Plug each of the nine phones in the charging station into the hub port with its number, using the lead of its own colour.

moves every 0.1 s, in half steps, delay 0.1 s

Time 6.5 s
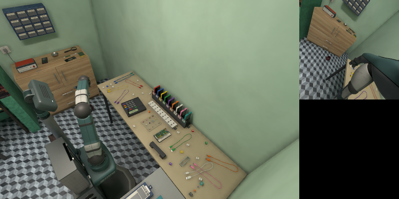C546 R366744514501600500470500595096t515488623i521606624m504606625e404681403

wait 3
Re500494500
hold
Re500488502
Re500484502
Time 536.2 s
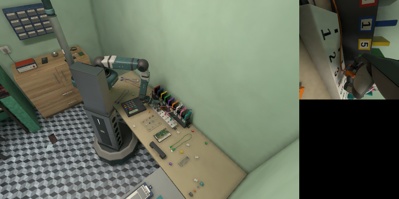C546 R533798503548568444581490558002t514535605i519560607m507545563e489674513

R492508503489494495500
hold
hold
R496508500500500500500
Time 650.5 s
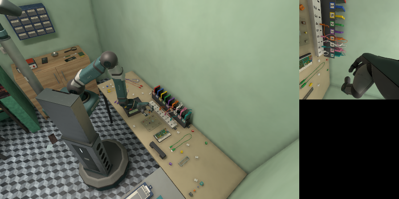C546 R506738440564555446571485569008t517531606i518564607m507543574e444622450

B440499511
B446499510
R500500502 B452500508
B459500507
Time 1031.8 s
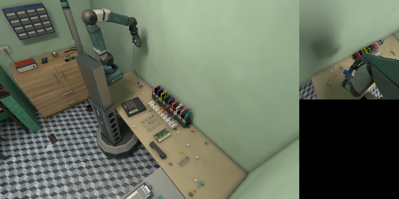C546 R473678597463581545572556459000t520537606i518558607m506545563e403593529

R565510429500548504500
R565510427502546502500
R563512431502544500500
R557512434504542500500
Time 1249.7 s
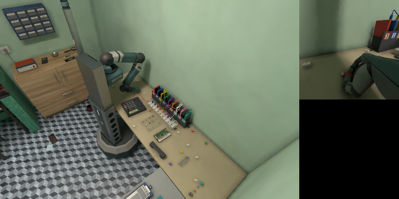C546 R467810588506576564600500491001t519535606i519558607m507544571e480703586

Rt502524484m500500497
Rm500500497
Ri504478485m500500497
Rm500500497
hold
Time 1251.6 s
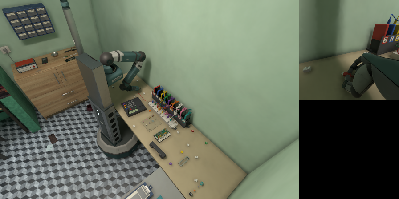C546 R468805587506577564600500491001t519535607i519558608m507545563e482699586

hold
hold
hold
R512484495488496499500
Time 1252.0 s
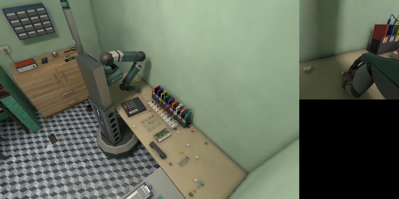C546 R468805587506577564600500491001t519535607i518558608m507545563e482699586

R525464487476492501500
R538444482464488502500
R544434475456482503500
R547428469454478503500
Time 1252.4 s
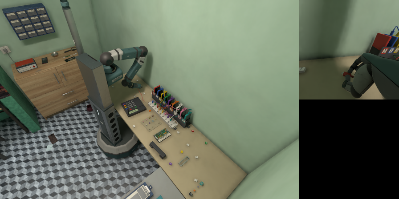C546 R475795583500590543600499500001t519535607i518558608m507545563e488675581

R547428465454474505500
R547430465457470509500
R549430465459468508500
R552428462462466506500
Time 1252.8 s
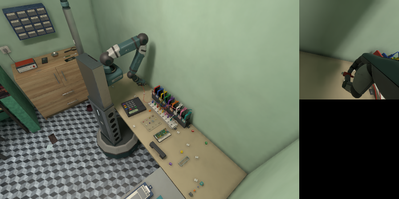C546 R483782575491599515598506518001t519535607i518558608m507545563e488649572

R556430462466464502500
R560434460471464489500
R566440459473464477500
R570444458475466468500
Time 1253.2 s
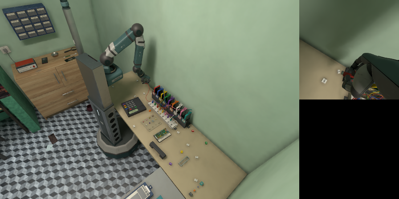C546 R496767565495599488591509541001t519535607i518558608m507545563e479625559

R570450458476470466500
R566464463477476468500
R565478471481480470500
R564492477483486472500
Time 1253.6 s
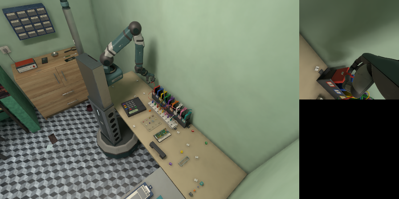C546 R512757557522594473581498559001t519535607i518558608m507545563e475619551

R556504482487490475500
R545516487490494481500
R534524494495496488500
R522526500497498494500
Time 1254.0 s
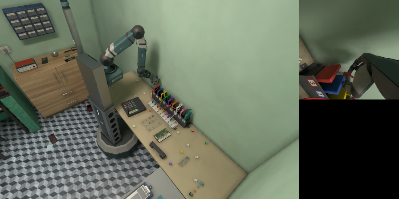C546 R524759553539586467576491565001t519535607i518558608m507545563e481625549

R512524501
R506518501
R502510502
hold
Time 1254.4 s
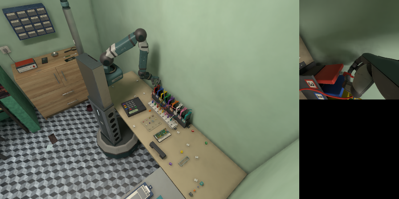C546 R526763553540585466575490565001t519535607i518558608m507545563e485631550

hold
hold
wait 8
R500502502498498504500
R500506504495496509500t502523484
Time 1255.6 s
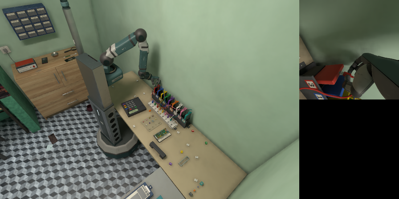C546 R526763554540585466575491565001t519535607i518558608m507545563e485631550

hold
R498502502498498504500
hold
R500500500500500502500
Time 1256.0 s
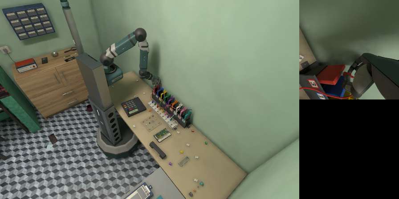C546 R526764554537586465574495567001t519535607i518558608m507545563e484630550

hold
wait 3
R500502500
Rt501520487i505480484
R500502500t500518489i504481485
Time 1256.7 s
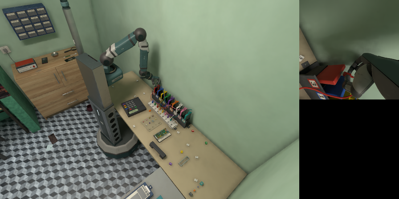C546 R526764554536586465574496567001t519535607i518558608m507545563e484630550

R500504500t500517490i504483487
R498502502t500516491
Rt501515491i503485489
R498500502
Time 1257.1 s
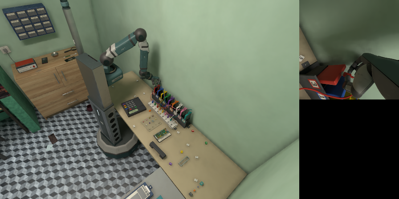C546 R526765554536586465574496567001t517535607i519557608m507545563e485630550

Rt501514492
Ri503486490
hold
hold
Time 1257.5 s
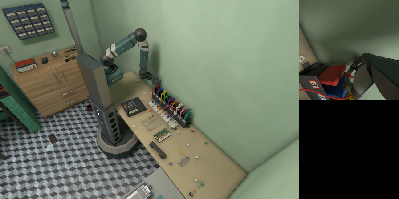C546 R526765555536586465574496567002t518535607i519557608m507545563e485631550

R498502502500498498500
R498502502498496498500
R496502502498496498500
R496502504
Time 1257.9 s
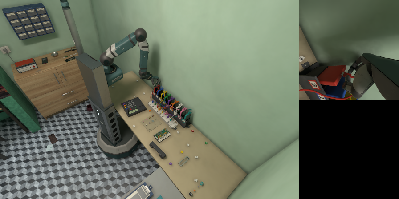C546 R526765555538586465573495568002t517535607i518557608m507545563e485631551

R496502504498498498500
R496502502498496496500
hold
Rt501513493
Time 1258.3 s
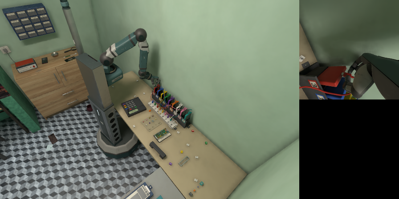C546 R525765556540584465572495570002t517535607i518557608m507545563e485631551

hold
Ri503487491
hold
R500498498500502502500
R502494496502504504500
R507494491502506504500
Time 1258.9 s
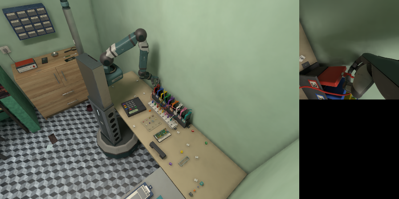C546 R525765556540585465572495569002t517535607i518557608m507545563e485631551

R509498489502506504500
R509500489502506504500
R507502491
R504506496500502500500
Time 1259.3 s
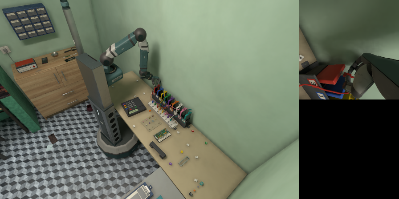C546 R527764553536587465575496566002t517535607i518557608m507545563e484630549

R500508498
R498504502
R496504504
R495502507500498500500
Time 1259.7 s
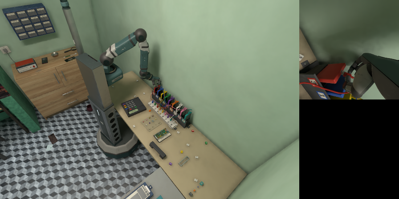C546 R527765553536587465575496566002t517535607i518557608m507545563e485631550

R495502507
R497502506
R494504505t503513492
R494502505500498500500
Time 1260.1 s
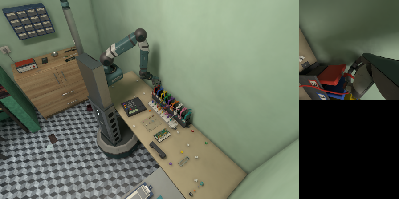C546 R526765554536587465575496566002t516535607i518557607m507545563e485631550

R494502505
hold
hold
hold
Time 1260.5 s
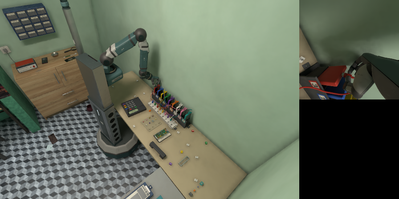C546 R526765555536587466574495567002t516534607i519557607m507545563e485631551

R500500500
R500496498t504514493i503488493
R500492500
R498490502
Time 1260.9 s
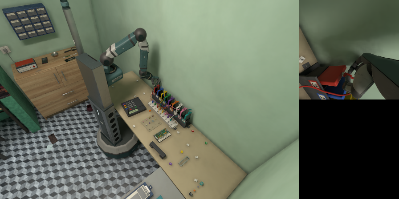C546 R526764555536587466574496567002t518534607i518557607m507545563e484630551

R491494511504500504500
R482498520507502505500
R480506522507502505500
R482516522507502505500
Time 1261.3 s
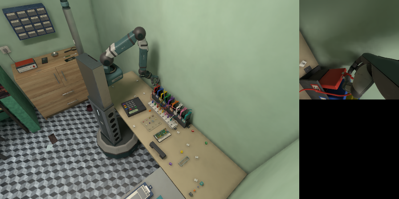C546 R522764558533589469575495566002t518534607i519557607m507545563e483629553

R487528513507504505500
R493534507506506503500
R498532502506506503500
R500528498504506504500t501513492i502489493
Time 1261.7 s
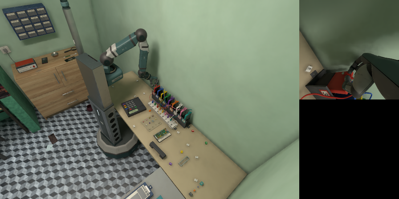C546 R521770560530591472577494563002t518534607i519557607m507545563e485633554

R501518494
R503506494500502500500
R503500494500502500500t502513493
R504500496
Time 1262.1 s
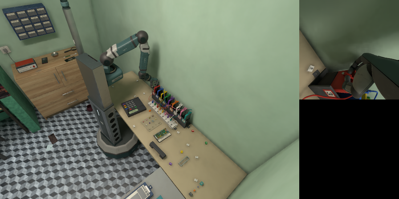C546 R521773559528592472579495561002t518534607i519557607m507545563e488637554

R504500496500502500500
R504500496
hold
R502500498
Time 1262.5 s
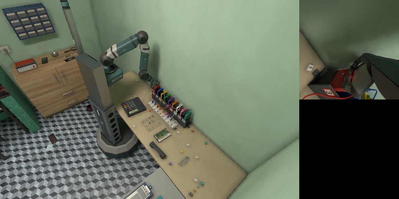C546 R522773558528592472579495560002t519534607i519557607m507545563e488637553

hold
hold
Rt500512493i502490494
R502500498t500510494i501492495
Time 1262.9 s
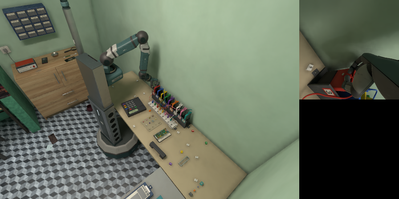C546 R522773558528592472579495560002t519534607i519557607m507545563e488637553

Rt500509495i501493496
R502500498500502500500t500508496
R504500498t500507496i501494497
hold
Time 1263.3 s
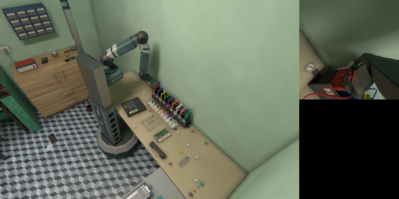C546 R522773558528592472580495560002t519534607i519557607m507545563e488637553

Rt499507496
R502500500
Rt499507497
Ri501494498
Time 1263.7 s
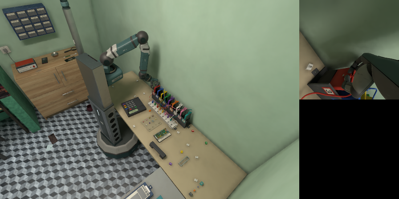C546 R522773558527592472580495560002t519534606i518557607m507545563e488637553

hold
hold
R504500500t499506497i501495497
Ri501495498
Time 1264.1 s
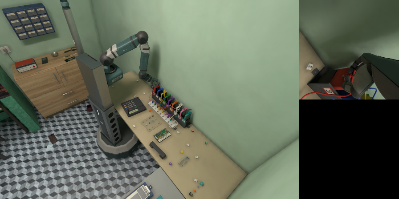C546 R522773558528592471580495560002t519534607i518557608m507545563e488637553

R504500498t499505498
Ri501496498
hold
R504500500
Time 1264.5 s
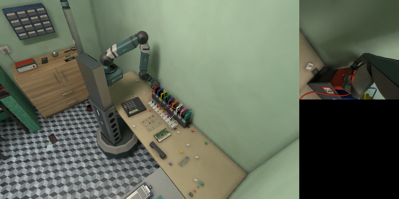C546 R522773557528592471580495560002t519534607i519557608m507545563e488637552

hold
Rm500499501
hold
Rt499504498
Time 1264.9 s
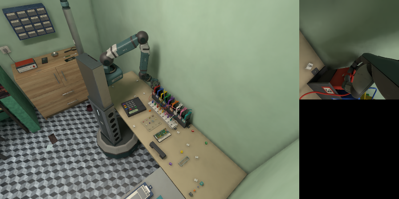C546 R522773557528592471580495560002t519534607i519557608m507545563e488637552

Rt499506498i500495498m500500501
Rt500510495i501491495m500500502
R502500502t500515492i502487492m500500501
R500498502t501515492
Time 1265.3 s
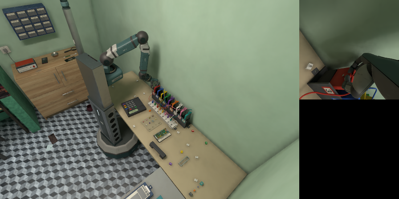C546 R522773557528592471580495560001t519534607i518557608m507545564e488637552

R498494504m500500499
R499482508
R501468506500500500500i500487492
R502460502
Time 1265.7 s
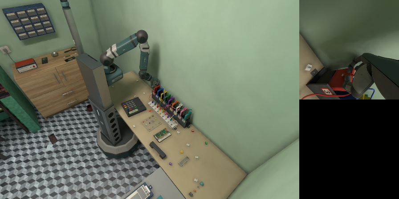C546 R522771558528592472580494560001t518535606i522557608m507545563e487635553

R504460500
R507474493500502502500
R511490489500504502500
R511498489
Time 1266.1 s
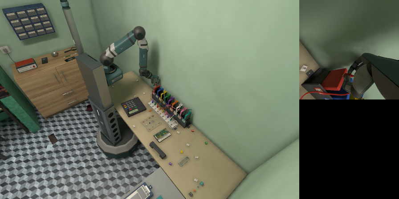C546 R523764557527592472580495559001t518535607i518557608m507545563e482628551

R507500491500502500500
hold
R500502498
R500502498
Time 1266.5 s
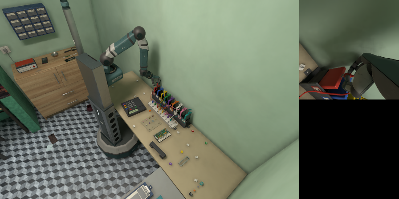C546 R524764556526592471581495558001t518535607i518557608m507545563e482627550

hold
hold
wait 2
R500500502492492499500
R498500504486482497500
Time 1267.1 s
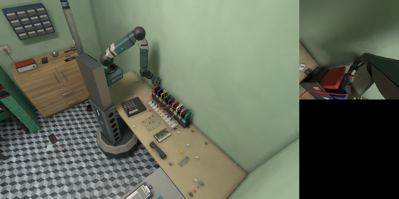C546 R524764556526592471581495558001t518535607i518557608m507545563e483628550

R498500504481480496500
R498502502481480496500
R498502502486482497500
R498500502488486497500
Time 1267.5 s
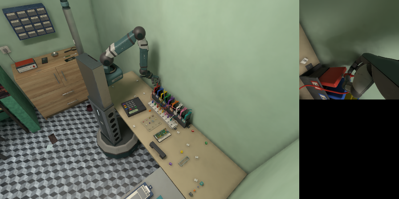C546 R524764556533587464572501569001t518535607i518557608m507545563e483628551

R498500502494492499500
R500500502498496500500
R500500500498498500500
R500500500
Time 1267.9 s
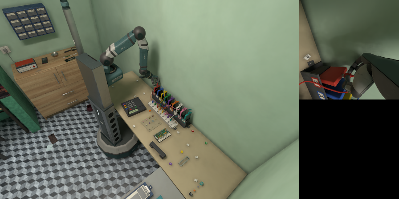C546 R524764557537585462567505574001t518535607i518557608m507545563e483628552

hold
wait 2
R502498498509510505500
R502498498515520510500
R502500498511514507500
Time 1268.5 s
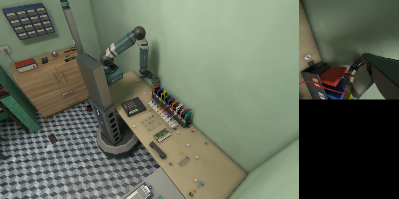C546 R524764556534586462569504572001t518535607i518557608m507545563e482628552

hold
R500502500
R500502500
R500502500
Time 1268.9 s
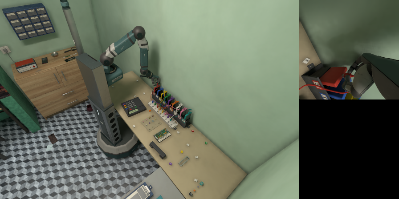C546 R524764556529589465573503568001t518535607i518557608m507545563e482627551

R500502500
R500502500
hold
hold
Rt502521486i504481486
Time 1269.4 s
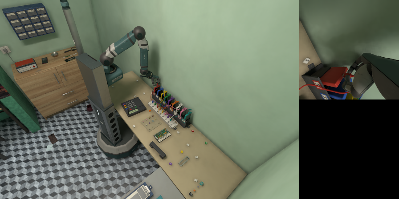C546 R524765556529589465573503568001t518535607i518557608m507545563e482628551

R502502498500502502500t502524483i505478484
hold
R500504498502504502500i505478483
R500504498500502500500
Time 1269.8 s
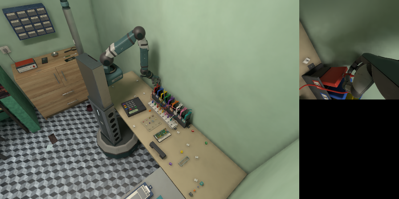C546 R524765556528589465574503567001t518535607i519557608m507545563e482627551

R500504498498498498500
R500506500496496498500
R500506502496496498500
R500506500
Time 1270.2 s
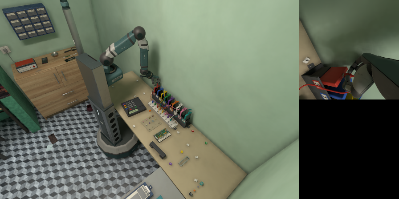C546 R524765556530589464573503568001t518535607i518557608m507545563e483628551

R500506498502502502500
hold
hold
R500504500
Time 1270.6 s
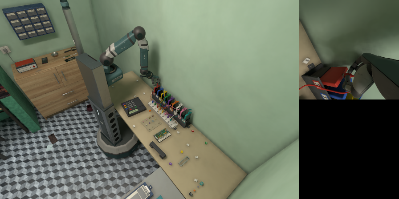C546 R524765556529589465573503568001t518535607i518557608m507545563e483628551

R500500500
R502500498
hold
R502500498500500500500t503525482i505477483
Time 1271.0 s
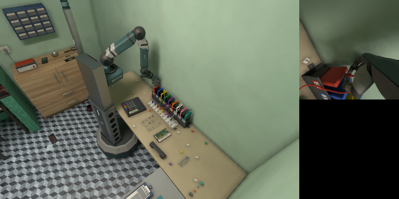C546 R525765556529589465573503568001t518535607i518557608m507545563e482627551

R502502500
hold
R500502500
hold
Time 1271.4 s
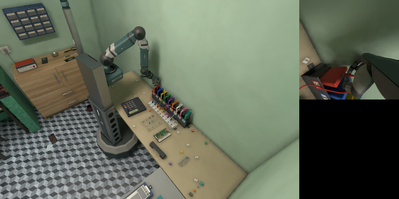C546 R525765556529589464573503568001t518535607i519557609m507545563e483628551

hold
hold
R498502500502504502500
R498502500504506504500
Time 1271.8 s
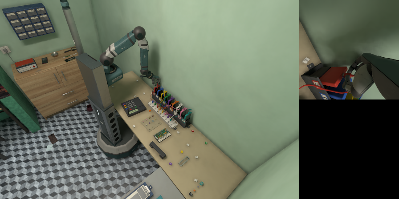C546 R525765556529589465574503568001t518535607i519557609m507545563e483628551

R498504498505506506500
R498504498505506506500
R496504498504506504500
hold
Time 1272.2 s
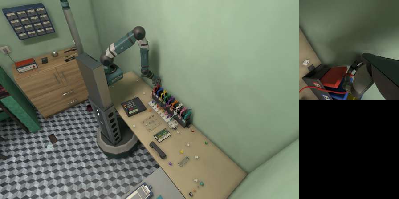C546 R525765556525591466577503564001t518535607i519558609m507545563e482627551

R498506498498498500500
R498506500496494498500
R496506500496494498500
R496506500496496498500
